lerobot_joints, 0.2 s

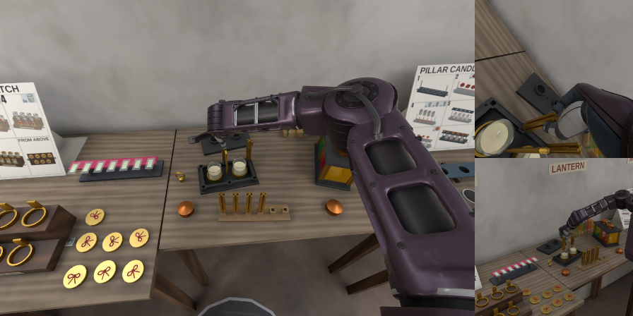R joints 95 3 -117 78 59 -56 76, 583 80 117, 4 -12 -99, 97 26 1, 3, tips 12 27 105, 13 49 106, 6 38 54, -9 35 48, -18 35 44. Torso joints 672. Base. Head 4 50. Camera 129 5 589, 64 4 -76, 7 -100 0
{"j1.pos": 95.3, "j2.pos": 3.1, "j3.pos": -117.1, "j4.pos": 78.1, "j5.pos": 58.7, "j6.pos": -55.7, "j7.pos": 75.8, "grip.pos": 4, "thumb_x.pos": 12.5, "thumb_y.pos": 27.4, "thumb_z.pos": 104.7, "index_x.pos": 13.1, "index_y.pos": 49.1, "index_z.pos": 105.6, "middle_x.pos": 5.7, "middle_y.pos": 37.8, "middle_z.pos": 54.5, "ring_x.pos": -8.9, "ring_y.pos": 35.2, "ring_z.pos": 48.2, "little_x.pos": -18.4, "little_y.pos": 35.1, "little_z.pos": 43.9, "t1.pos": 672.0, "forward.pos": 0.0, "left.pos": 0.0, "turn_left.pos": 0.0, "pan.pos": 4.0, "tilt.pos": 49.8}

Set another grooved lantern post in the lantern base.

{"j1.pos": 94.5, "j2.pos": 3.0, "j3.pos": -117.3, "j4.pos": 77.7, "j5.pos": 57.8, "j6.pos": -55.4, "j7.pos": 76.2, "grip.pos": 0, "thumb_x.pos": 13.3, "thumb_y.pos": 36.5, "thumb_z.pos": 101.6, "index_x.pos": 14.1, "index_y.pos": 40.2, "index_z.pos": 102.7, "middle_x.pos": 5.7, "middle_y.pos": 37.3, "middle_z.pos": 54.7, "ring_x.pos": -9.0, "ring_y.pos": 35.4, "ring_z.pos": 47.9, "little_x.pos": -18.1, "little_y.pos": 34.7, "little_z.pos": 44.1, "t1.pos": 672.0, "forward.pos": 0.0, "left.pos": 0.0, "turn_left.pos": 0.0, "pan.pos": 3.9, "tilt.pos": 49.8}
